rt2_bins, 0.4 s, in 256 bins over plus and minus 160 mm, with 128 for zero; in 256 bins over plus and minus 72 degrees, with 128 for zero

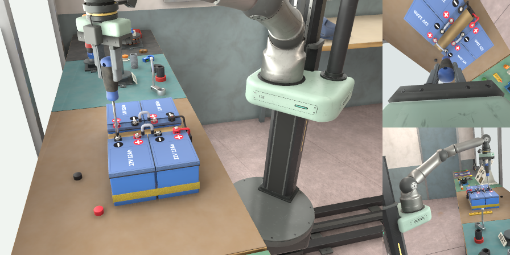R 662 -170 1044, 0 0 -100, -14 99 0, 31. Camera 1133 392 1312, -70 -51 -50, -58 81 -1

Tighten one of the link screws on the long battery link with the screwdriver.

0 128 128 134 128 128 160 253
